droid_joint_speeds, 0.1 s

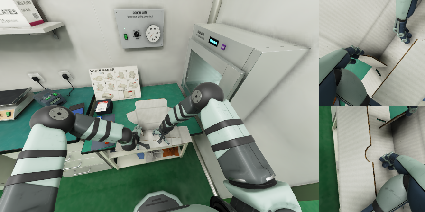R joints 112 0 19 98 9 1 -33, 467 -83 813, -25 -20 -95, 75 58 -32, 81, tips 13 -31 89, 18 110 89, 3 107 92, -11 111 87. L joints 105 11 43 112 39 42 -7, 481 59 847, 8 -1 -100, -98 16 -8, 81, tips 13 31 89, 19 -110 89, 2 -115 87, -10 -111 88. Torso joints 757. Base. Camera 129 -13 1492, 69 -12 -71, -17 -99 0

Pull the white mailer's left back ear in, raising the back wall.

[0.00, 0.00, 0.00, -0.01, 0.00, -0.01, 0.00, 0.00, 0.000, 0.000, 0.000, 0.000, 0.000, 0.000, 0.000, 0.000, 0.000, 0.000, 0.000, 0.000, 0.00, -0.01, 0.00, 0.00, 0.01, 0.00, 0.01, 0.00, 0.000, 0.000, 0.000, 0.000, 0.000, 0.000, 0.002, 0.012, 0.006, 0.000, 0.000, 0.000, 0.000, 0.000, 0.000, 0.00]
